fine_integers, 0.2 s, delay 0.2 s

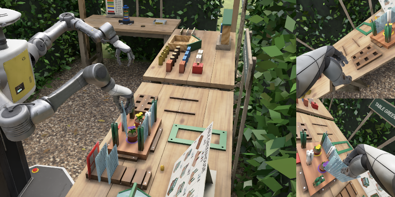R 693 -146 256, 0 2 -100, 90 44 1, 0, tips 17 42 134, 25 58 135, 7 57 135, -11 56 131. L 560 440 240, 1 -1 -100, -100 9 -1, 42, tips 14 -22 134, 25 -80 135, 6 -80 135, -11 -80 132. Base. Camera 976 -1226 926, -14 86 -48, 99 15 -1
69339,-14571,25563,-16501,-26545,-292,0,1708,4176,13430,2500,5775,13522,672,5672,13533,-1099,5566,13070,56044,44011,23979,21164,-23206,135,4197,1382,-2153,13391,2452,-7979,13517,613,-7961,13546,-1107,-8010,13176,0,0,0

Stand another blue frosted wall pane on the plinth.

67914,-6507,29565,-12246,-28531,-961,0,1833,5599,12922,2366,5098,13265,626,5259,13304,-1097,5421,13000,56043,44009,23981,21161,-23207,147,4203,1365,-2163,13381,2450,-7989,13517,611,-7950,13545,-1104,-8015,13173,-7,4,-1
